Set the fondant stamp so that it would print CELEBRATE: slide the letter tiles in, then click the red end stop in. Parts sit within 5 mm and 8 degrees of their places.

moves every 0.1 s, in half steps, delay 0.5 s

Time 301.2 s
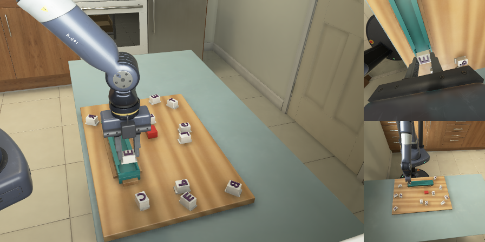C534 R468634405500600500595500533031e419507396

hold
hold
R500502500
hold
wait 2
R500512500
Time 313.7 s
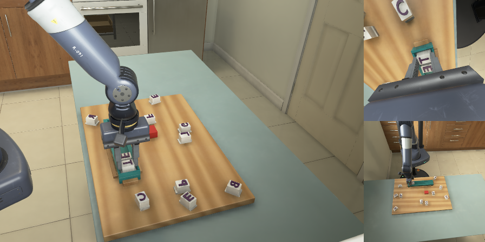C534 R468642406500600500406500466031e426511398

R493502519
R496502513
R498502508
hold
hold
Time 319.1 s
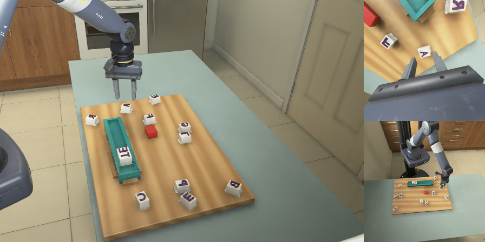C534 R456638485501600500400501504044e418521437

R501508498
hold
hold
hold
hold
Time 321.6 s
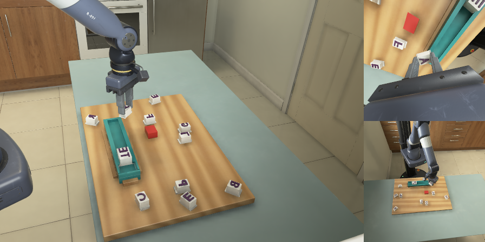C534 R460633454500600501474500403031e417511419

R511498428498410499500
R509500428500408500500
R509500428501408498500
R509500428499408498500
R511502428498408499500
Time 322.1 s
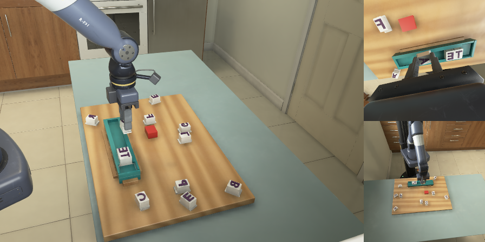C534 R464633434500600500557500418031e417508409

R510506434498416499500
R508508442498428499500
R505506458498446499500
R502504476500468500500
R501502490500484500500
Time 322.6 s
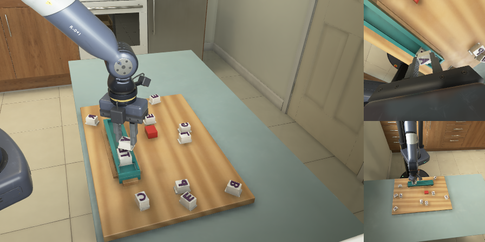C534 R467633415500600500600500491031e418507400

hold
hold
hold
hold
hold
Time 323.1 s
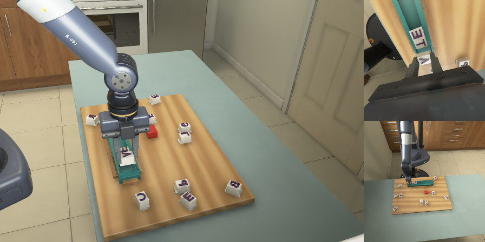C534 R468635405500600500594500533031e420507396

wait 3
R499512504
R498522506
R499528504
R498530499
R498526499
R498518499
R497508503
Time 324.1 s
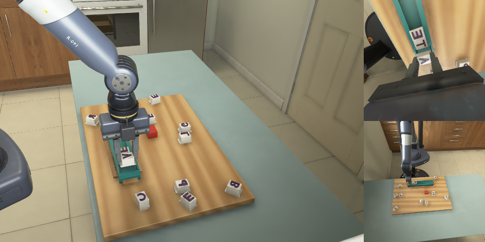C534 R468637406500600500594500534031e422508397

R496506507
R494506515
R490506522
R489506526
R489504526
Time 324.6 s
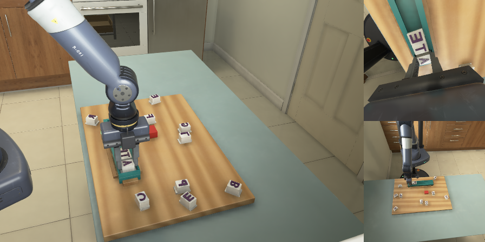C534 R468642406500600500594500534031e426511398

R492504521
R496504513
R498504508
hold
hold
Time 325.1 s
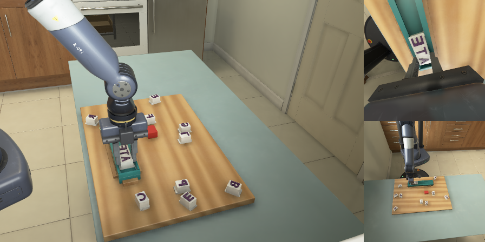C534 R466642412500600500594500534031e425510401

hold
R500500500
hold
hold
hold
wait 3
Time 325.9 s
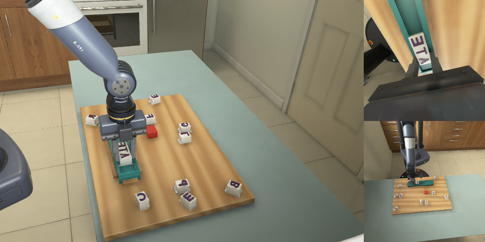C534 R465642413500600500594500534031e425510402

hold
R500500500500500500513
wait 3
R498496499
R498490499
R498482501
R491476510500504500500
R483476524500508500500
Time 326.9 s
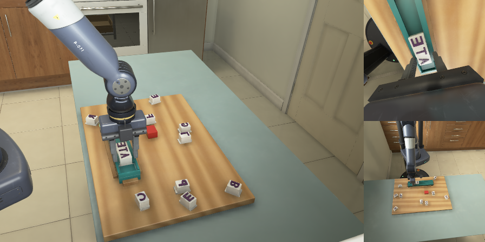C534 R465642413500600500594500534044e425510402

R468482547500514500500
R455490566500522500500
R445496580500526500500
R441500587502528501500
R440500591502530501500
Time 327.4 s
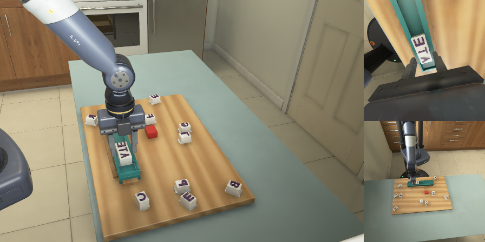C534 R463638416500600500595500531044e420508402

R438500591502530501500
R438502591501528502500
R441504587501528502500
R446506583502526501500
R451508572502524501500
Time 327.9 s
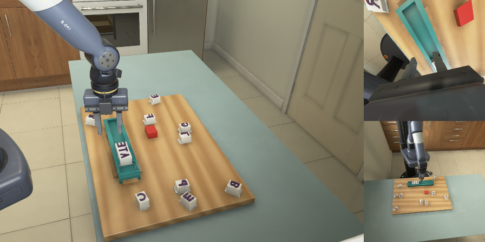C534 R449636438501600499600499507044e412506412

R465506551502518501500
R479504530502510501500
R492500512
hold
hold
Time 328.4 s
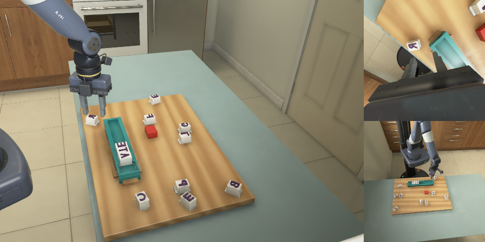C534 R433638461501600499598499481044e405508424

hold
hold
hold
R501500498
hold
hold
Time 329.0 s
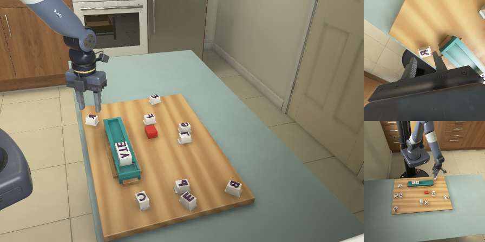C534 R431638465500600500597500477044e404509426

R501500498
R501506498
R501516498499500502500
R501530498
R501540498
R501534498
R501522498500500500478
R501510498
hold
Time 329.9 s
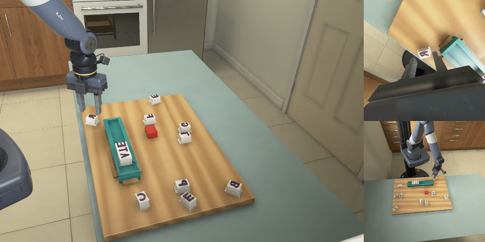C534 R431642465499600500597501477044e406511429

hold
R499496498
R499476498
R501454498500502500500
R505440489500510500500
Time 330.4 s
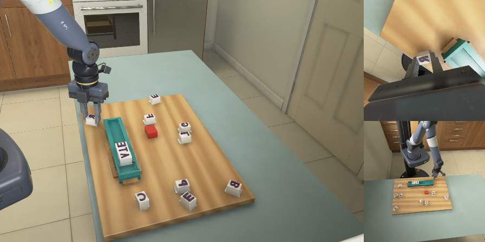C534 R431648465499600500597501477031e409514433

R512440478500524500500
R523458461500546500500
R534478445500566500500
R541492433500582500500
R545496425498590499500
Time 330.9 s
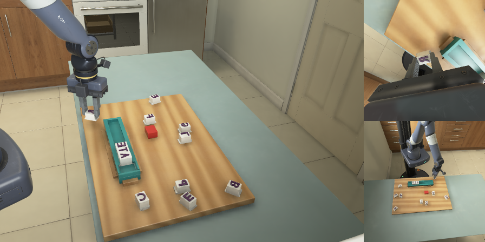C534 R431639464500600500597500474031e405509426

R548500424498592499500
R548500422500594500500
R548500424500592500500
R546500423498592499500
R546500423498592499500
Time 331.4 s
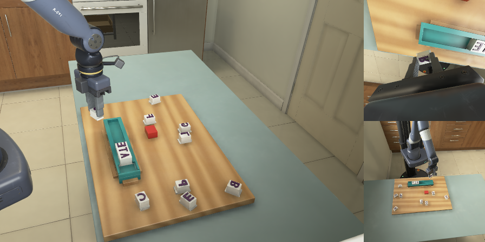C534 R441633449499600500561501421031e406505415

R546500423498592499500
R548500424498594499500
R547502426498592499500
R544504429500586500500
R538506438501576498500
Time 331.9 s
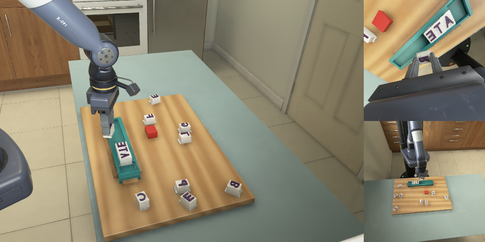C534 R454633428499600501476500403031e412505406

R527504455499554498500
R516502473498532499500
R508502488
R501502496500504500500
hold
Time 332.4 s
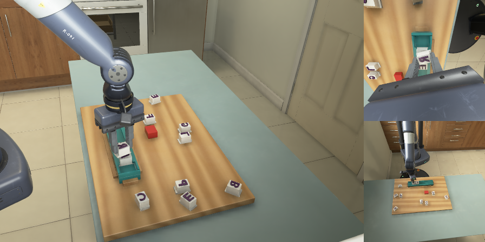C534 R466634409500600501412500453031e418506398

hold
hold
R500498500
R500500500
R499510502500498500500
